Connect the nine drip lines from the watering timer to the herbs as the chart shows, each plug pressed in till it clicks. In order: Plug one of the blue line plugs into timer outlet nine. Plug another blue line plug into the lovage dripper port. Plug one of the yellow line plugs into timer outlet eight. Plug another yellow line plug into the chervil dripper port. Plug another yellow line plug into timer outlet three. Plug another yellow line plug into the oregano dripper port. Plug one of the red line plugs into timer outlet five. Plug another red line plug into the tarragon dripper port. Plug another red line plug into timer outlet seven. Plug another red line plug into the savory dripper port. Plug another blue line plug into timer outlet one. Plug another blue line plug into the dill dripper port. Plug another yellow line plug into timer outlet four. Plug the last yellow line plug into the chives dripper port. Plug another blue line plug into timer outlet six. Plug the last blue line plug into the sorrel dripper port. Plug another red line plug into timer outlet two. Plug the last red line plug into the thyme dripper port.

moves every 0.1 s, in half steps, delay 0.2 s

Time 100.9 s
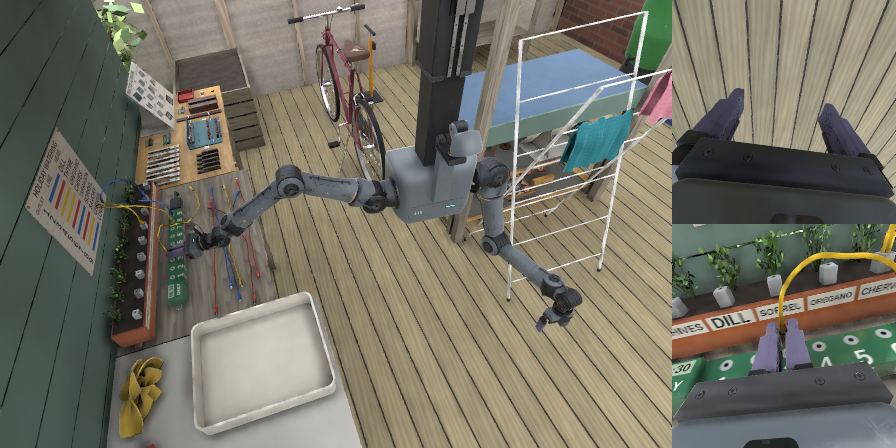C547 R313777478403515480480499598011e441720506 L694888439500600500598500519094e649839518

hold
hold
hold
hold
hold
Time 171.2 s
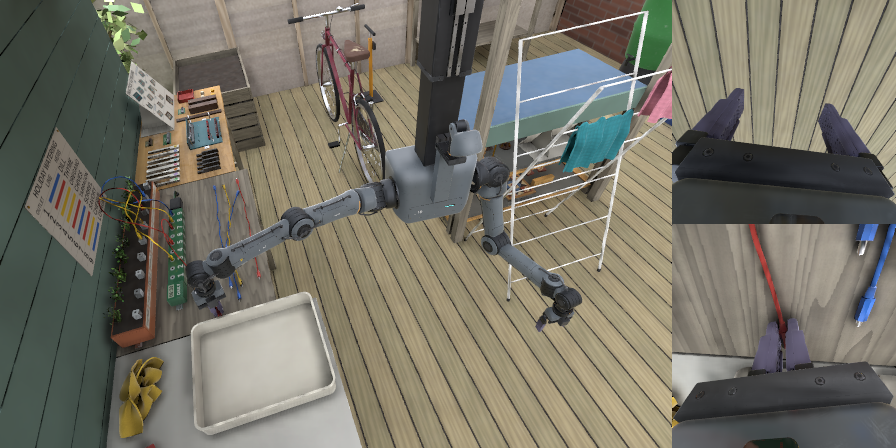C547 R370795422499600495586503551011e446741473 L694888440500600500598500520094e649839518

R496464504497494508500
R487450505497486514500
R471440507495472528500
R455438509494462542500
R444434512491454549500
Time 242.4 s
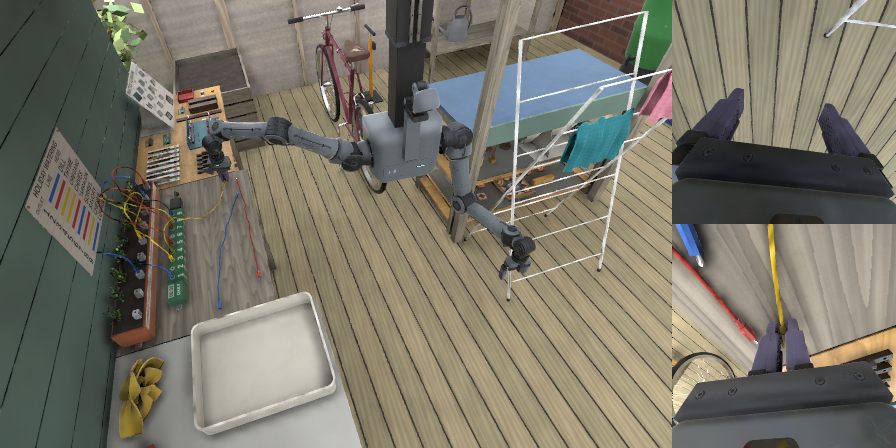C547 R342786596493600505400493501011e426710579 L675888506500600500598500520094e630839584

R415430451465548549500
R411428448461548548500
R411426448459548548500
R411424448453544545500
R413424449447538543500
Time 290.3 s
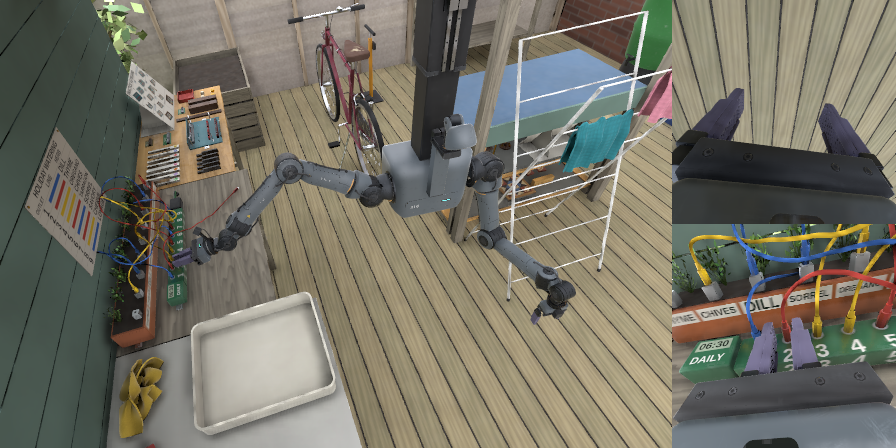C547 R327772470405517472471500596021e443711523 L692888448500600500598500520094e647839527

R534426542524504480500
R532456558533506471500
R533482570540508466500e537466534
R535496584548510461500e506498577
R542502599555510454500e493512568
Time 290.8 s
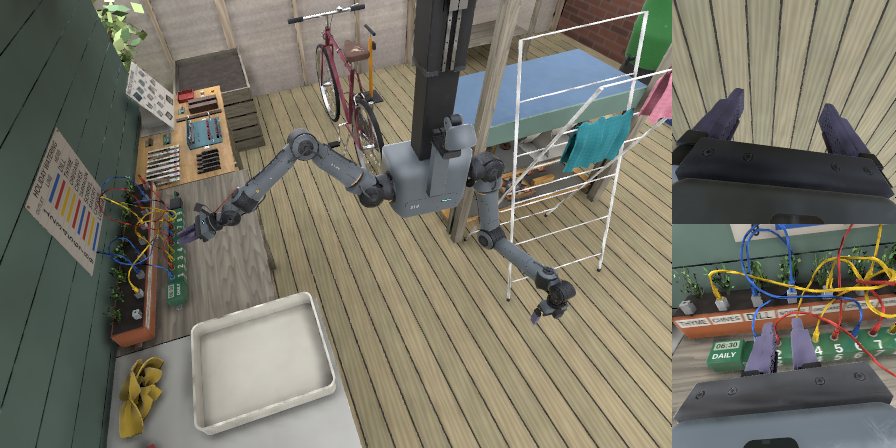C547 R337755484410540483474481595021e458694530 L692888448500600500598500520094e647839527

R545506607558506450500e495508530
R547512606554500447500e493506505
R550524602542490444500e486516517
R552538598529476439500e476532538
R554550598517466435500e474536533
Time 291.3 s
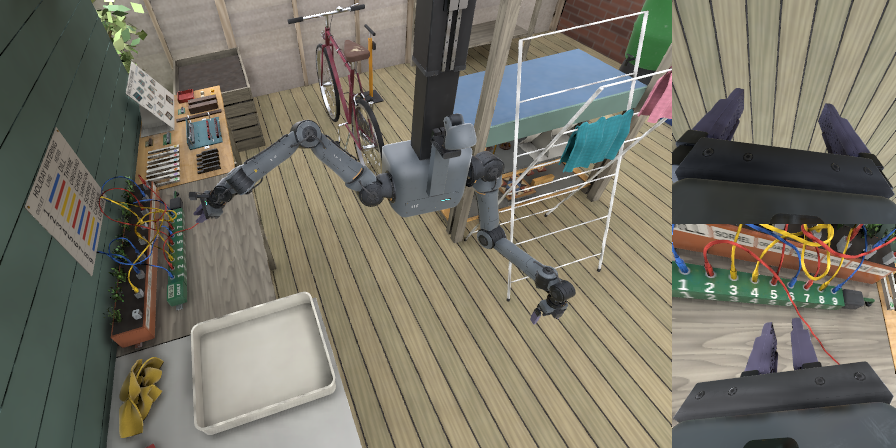C547 R347757509434574512462453580021e456697541 L692888448500600500598500520094e647839527

R554558596509460433500e476526503
R553554590505460434500
R550548582505462438500
R539538567503468450500
R525524547502478466500
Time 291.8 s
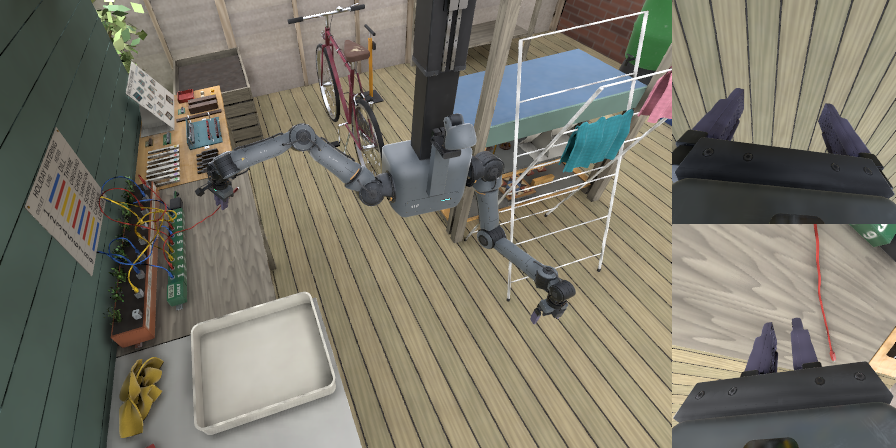C547 R363772538489599509415486550021e449704540 L692888448500600500598500520094e647839527

R515512530502488482500
R507506513
R502502502500500498500
R500502500500500498500
hold
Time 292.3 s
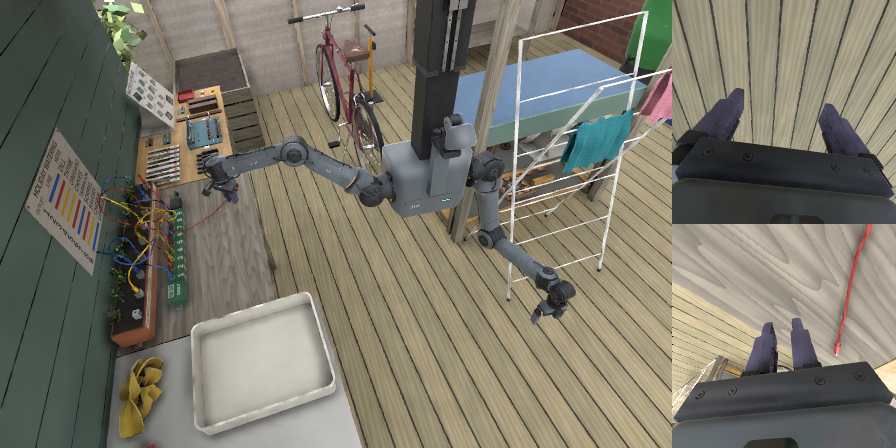C547 R367775545504599510409500540021e445707533 L692888448500600500598500520094e647839527

hold
B496500500
R500500500 B485499500
B470497500
B456496500
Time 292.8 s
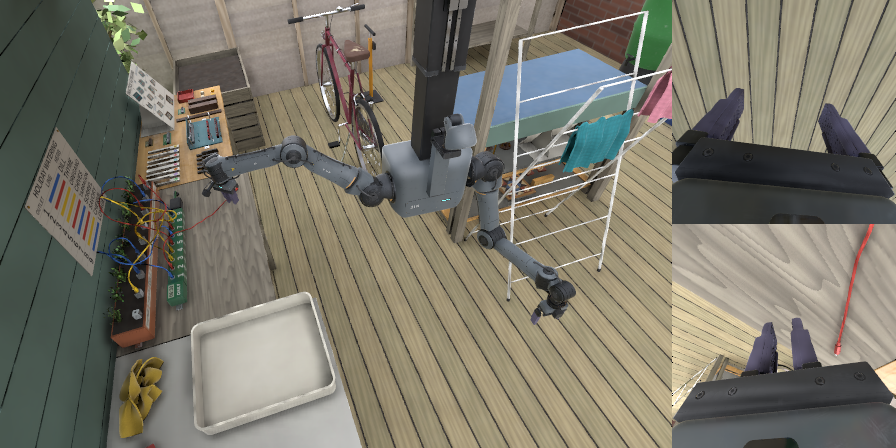C547 R367776545505599510409501540021e444708535 L692887448500600500598500520094e646839529

B448496500
B445495500
B448495500
B456496500
B469498500
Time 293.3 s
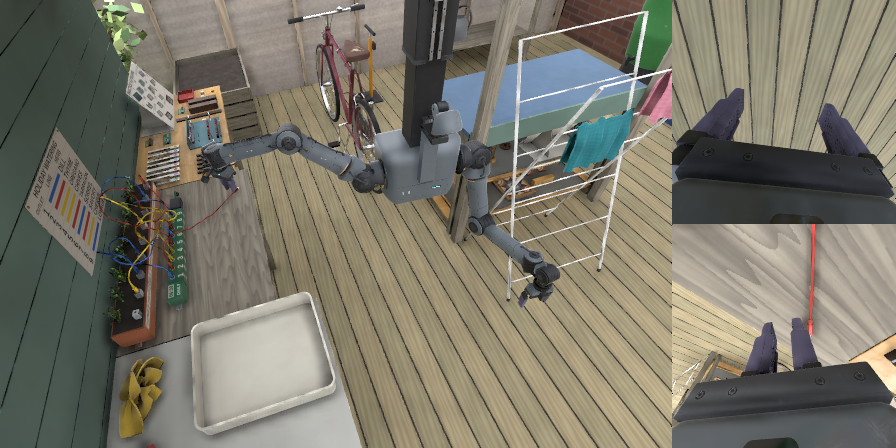C547 R359775572505599510409500540021e436708561 L684888476500600500598500520094e639839556

B484499500
hold
hold
hold
hold
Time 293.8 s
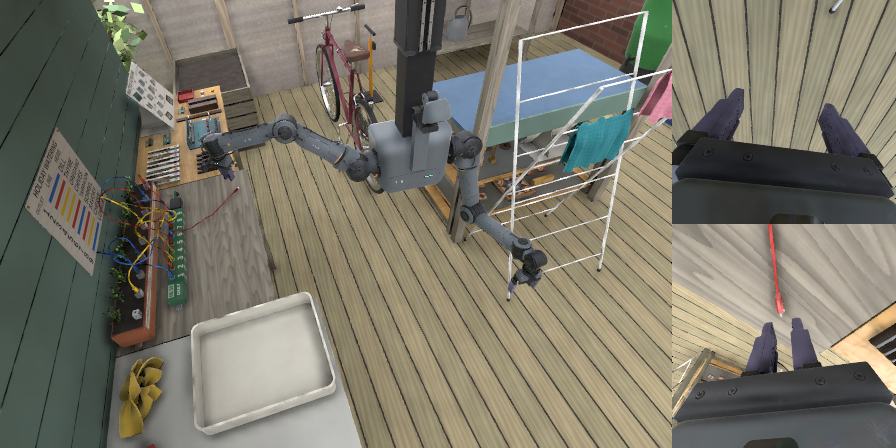C547 R356775582505599510409500540021e434708570 L681888486500600500598500520094e636839564

hold
hold
hold
hold
hold
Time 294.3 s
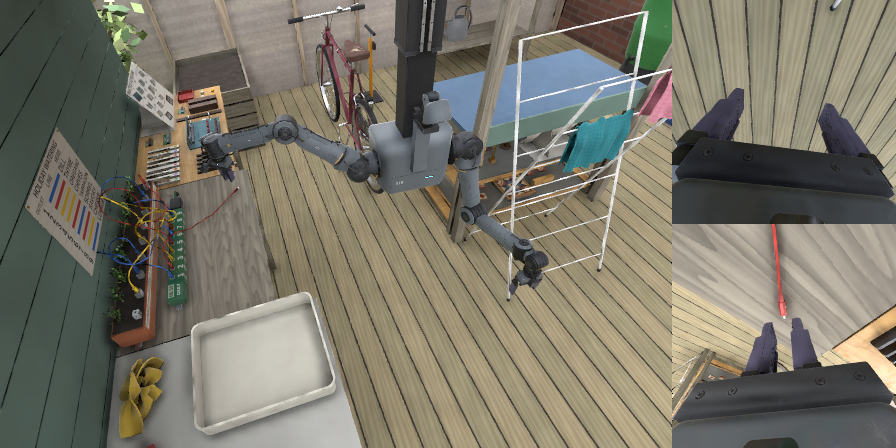C547 R356775582505599510409500540021e434708570 L681888486500600500598500520094e636839564

R500502502
R500512500
R500526498500502500500
R500548496500506500500
R501562494500506500500
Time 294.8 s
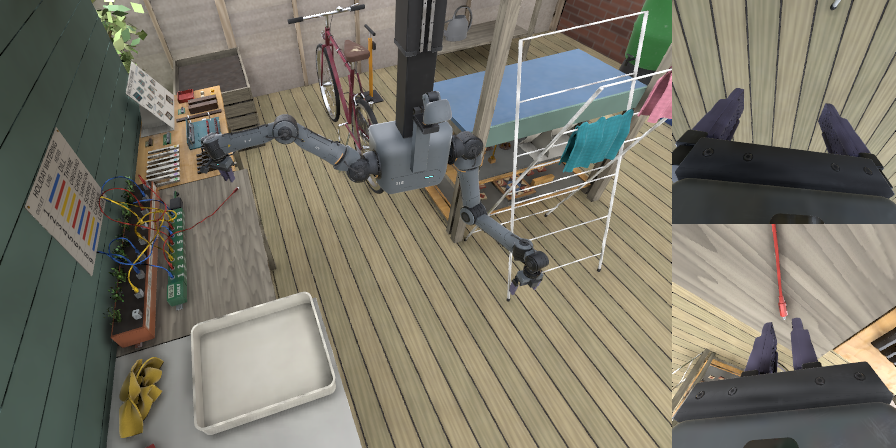C547 R356778582505599510409500541021e434708571 L681888486500600500598500520094e636839564

R500562496500504500500
R500552500
R500538500500502500500
R500526500
R500518502
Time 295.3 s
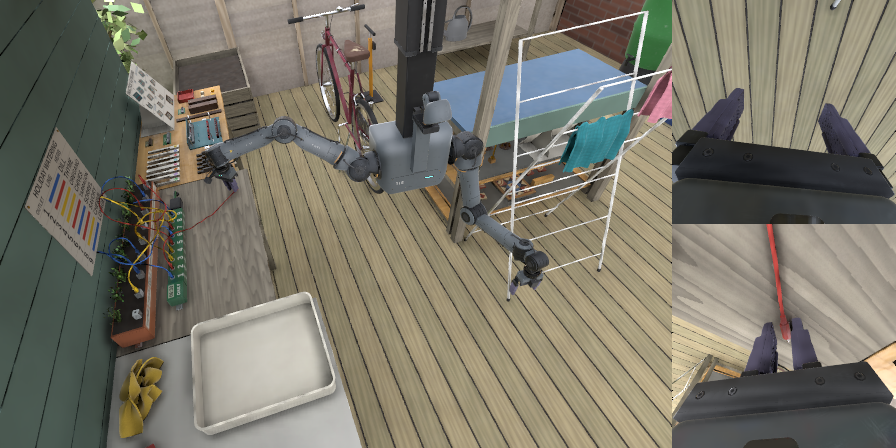C547 R357792581505599510410501544021e431713577 L681888486500600500598500520094e636839564

R500510502
R502508502
R502508502500500500479
hold
hold
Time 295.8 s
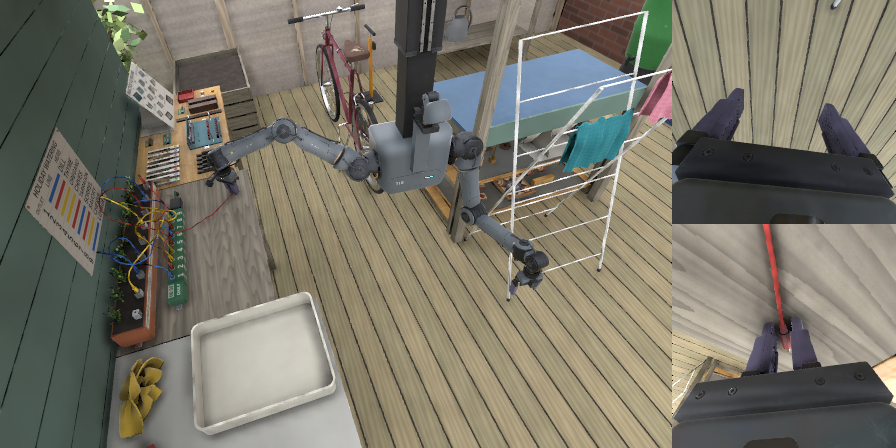C547 R356795581505599509411500545021e431714579 L681888485500600500598500520094e636838564

hold
hold
hold
hold
hold
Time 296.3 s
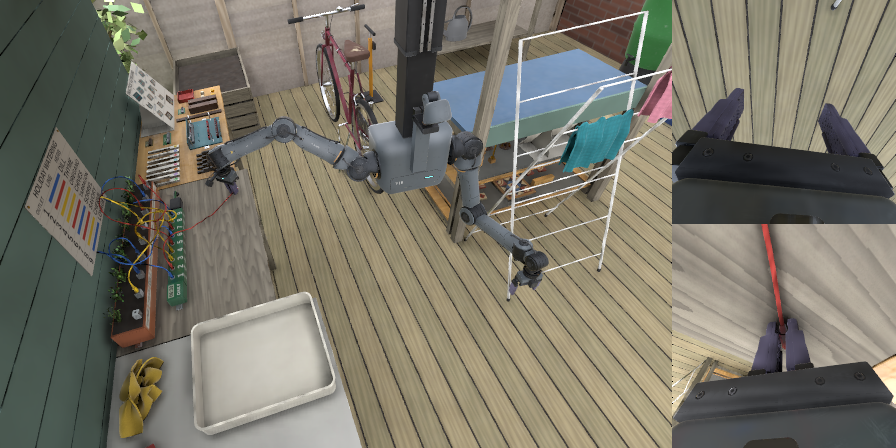C547 R356795581505599509411500545011e431714579 L680888485500600500598500520094e636839564

R502498498
R502486496
R497466492499506506500
R490452483499512514500
R481450468497522526500
R473454453496534540500
R468456444493544551500
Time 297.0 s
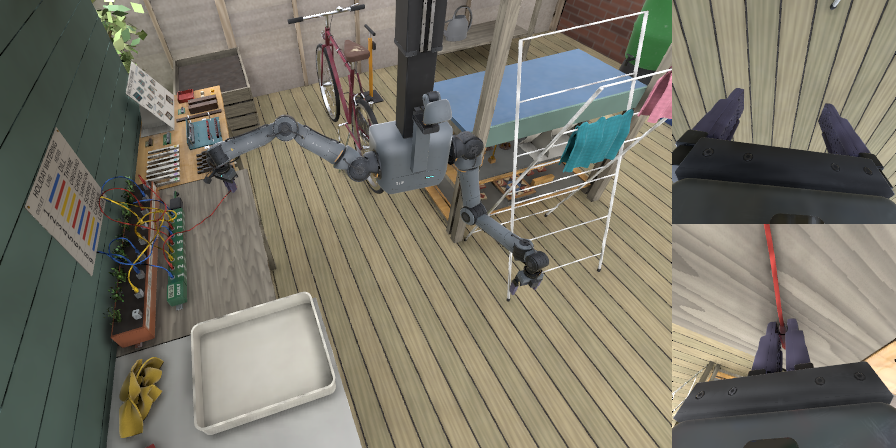C547 R354786577495600508416491553011e435709581 L681888485500600500598500520094e636839564

R467456436492550559500
R465456434489550561500
R463454432485546561500e506502521
R462452426476532558500e497520528
R464452420466518557500e487550549
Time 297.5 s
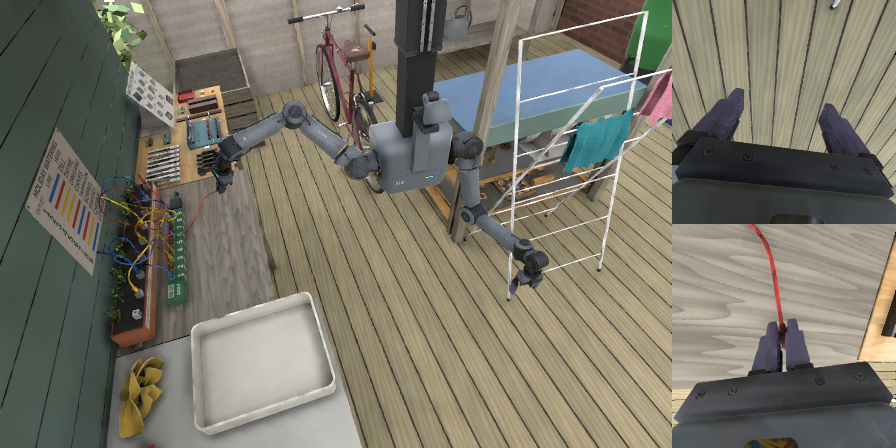C547 R346775561453587512455465582011e441707594 L681888486500600500598500520094e636838564

R465448416456502556500e487568567
R463444412450488555500e492574572
R467446414450482553500e489596567
R472452421455482547500e482618556
R480462444466486535500e486592535
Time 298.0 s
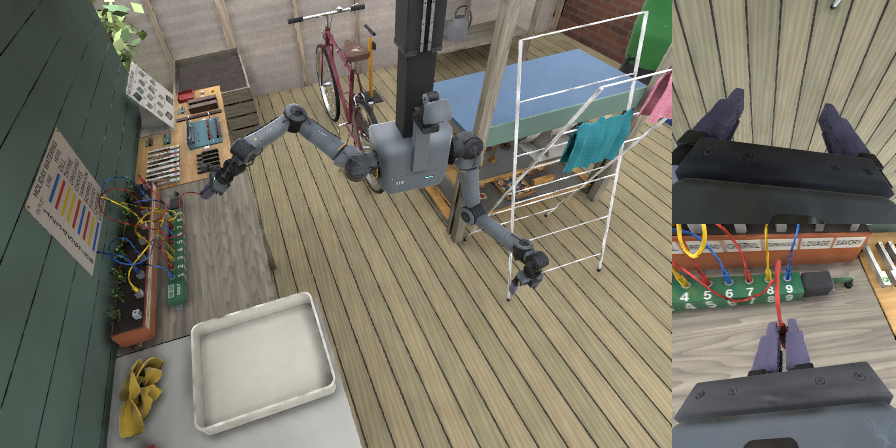C547 R336759536414548484475487596011e437725609 L681888486500600500598500520094e636839564

R488476464477490524500
R494492483
R498500496498498504500
hold
hold
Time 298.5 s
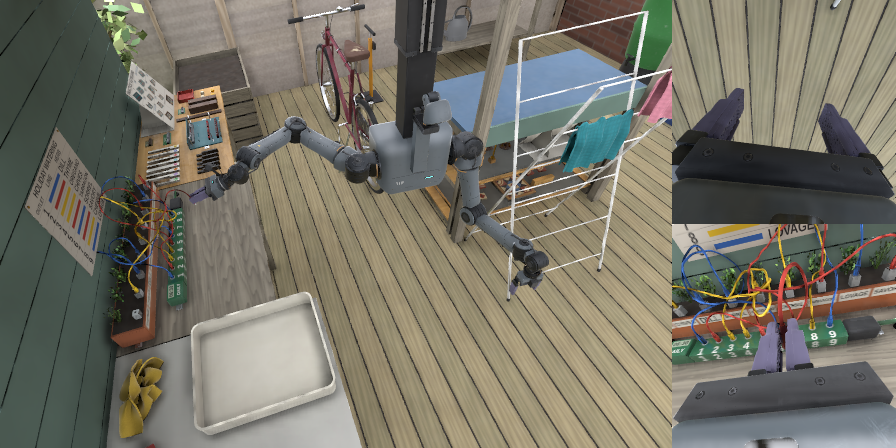C547 R333753527408527470469500595011e435738614 L681888485500600500598500520094e636839564

R500500500
hold
B501500500
B506501500
B516501500
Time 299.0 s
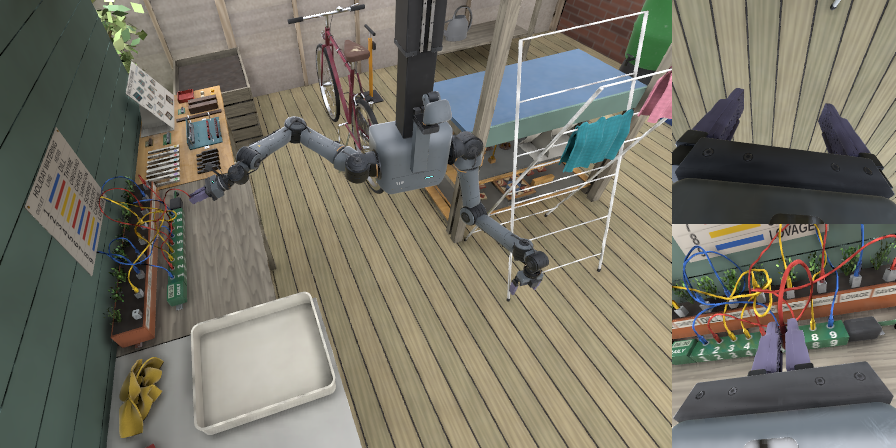C547 R333753527408526470469500595011e435738614 L681888485500600500598500520094e636839564

B527502500
B537503500
B545504500
B553505500
B558505500
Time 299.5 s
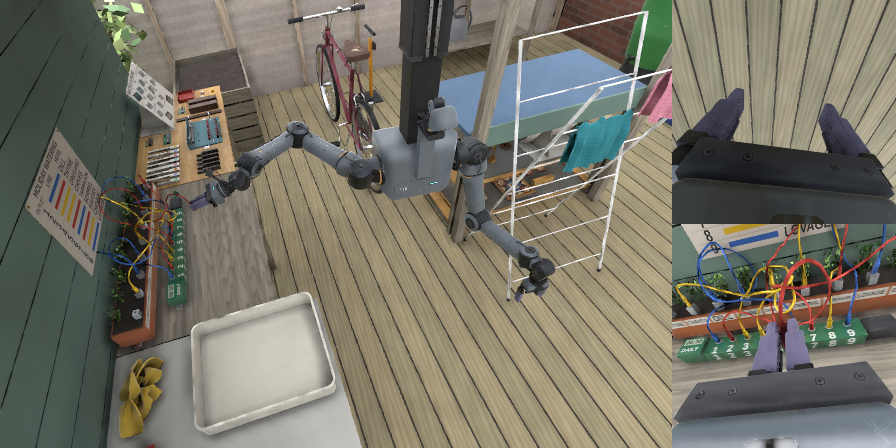C547 R337753511408526470469500595011e440738598 L685888470500600500598500520094e641839548

B562505500
B565506500
B565506500
B564506500
B561505500
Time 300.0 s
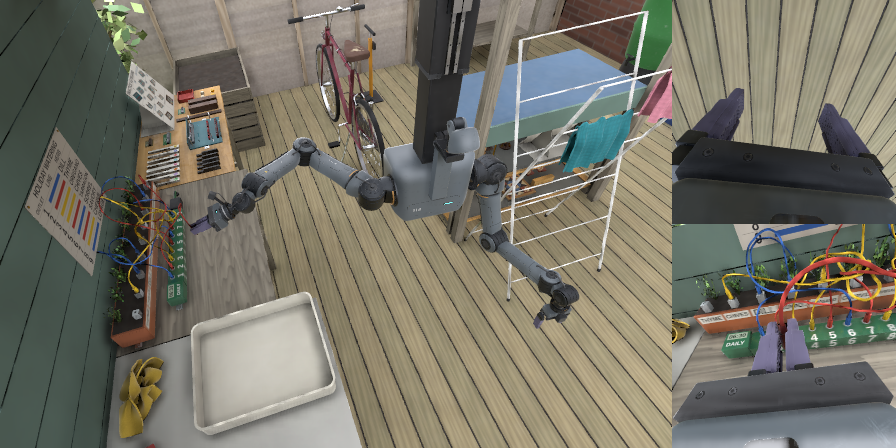C547 R348753474408526470469500595011e450738565 L696888432500600500598500520094e651839515

B556505500
B549504500
B541503499
B533503499
B523502500
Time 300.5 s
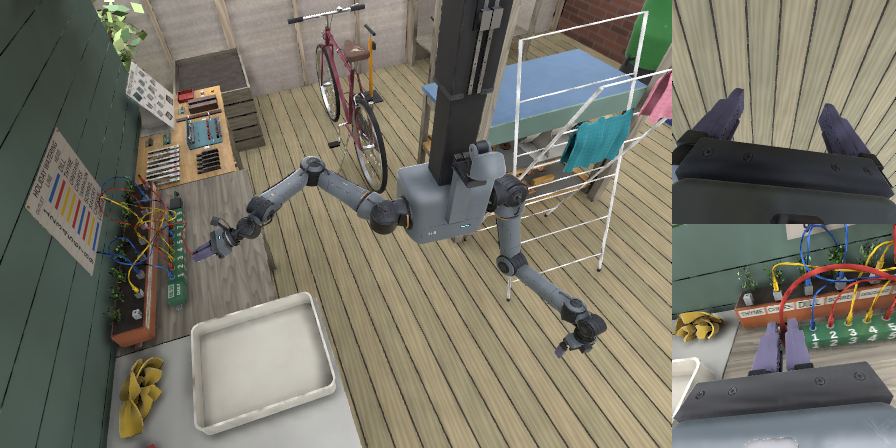C547 R356753447408526470469500595011e458738537 L704887405500600500598500520094e659839486

B512501501
hold
hold
hold
hold
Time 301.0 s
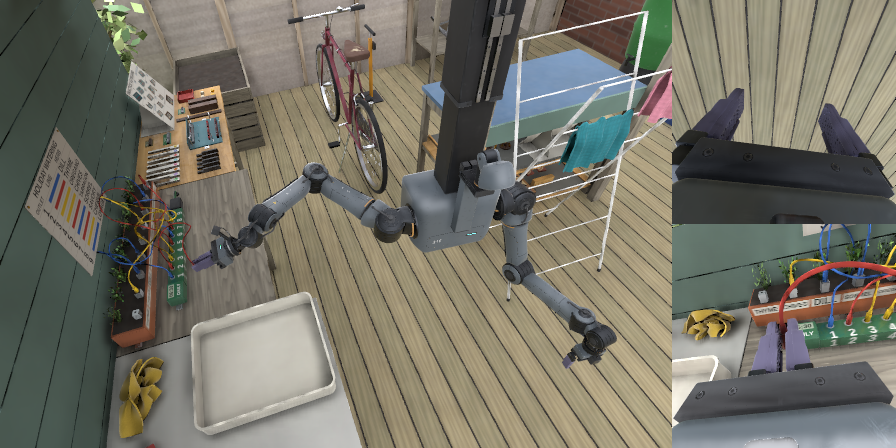C547 R357753443408526470469500595011e460738530 L705888402500600500598500520094e661839480

hold
hold
hold
hold
hold
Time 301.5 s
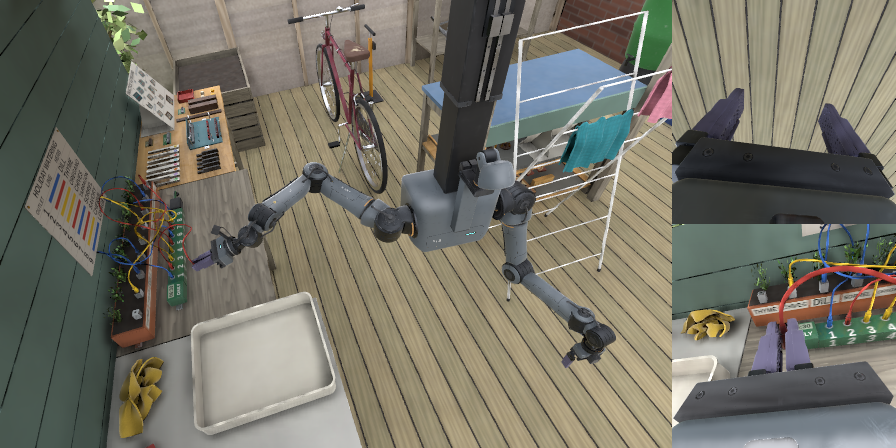C547 R357753443408526470469500595011e460738530 L705888402500600500598500520094e661839480

hold
R489492491
R472480483
R447464470
R426452460
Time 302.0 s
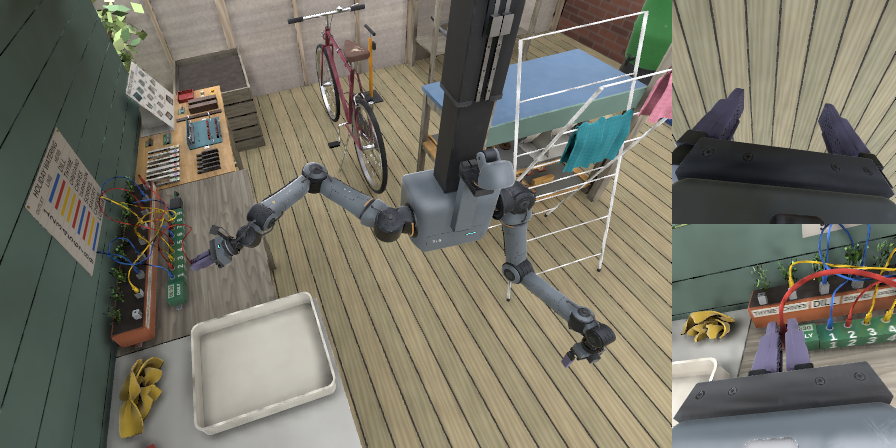C547 R353750441408527470469500595011e458737528 L706888402500600500598500520094e661839480

R409448450
R401452447
R401468451
R408482460
R431492473
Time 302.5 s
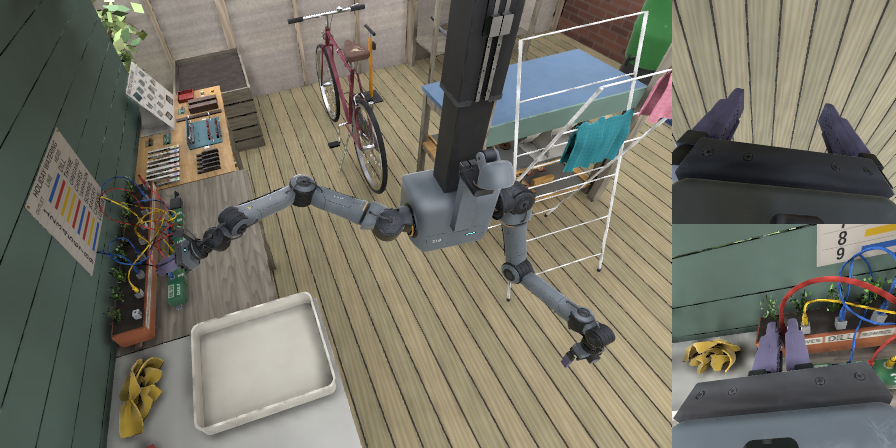C547 R327739427409527470469500595011e448733501 L705888402500600500598500520094e661839480

R456498483
R479498494
hold
hold
hold
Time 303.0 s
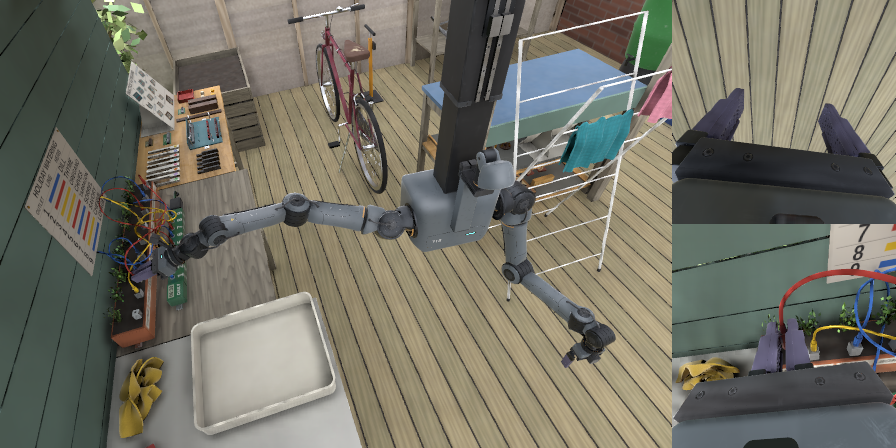C547 R319738424408526470469500595011e445735485 L705888402500600500598500520094e661839480

hold
hold
hold
hold
hold
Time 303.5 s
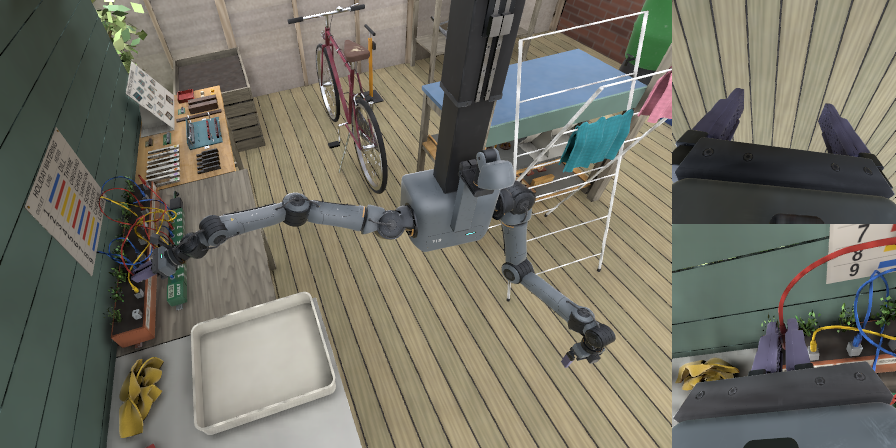C547 R319738424408526470469500595011e445735485 L705888402500600500598500520094e661839480

hold
hold
R495510489500500504500
R490524477497500508500
R482542460495500513500
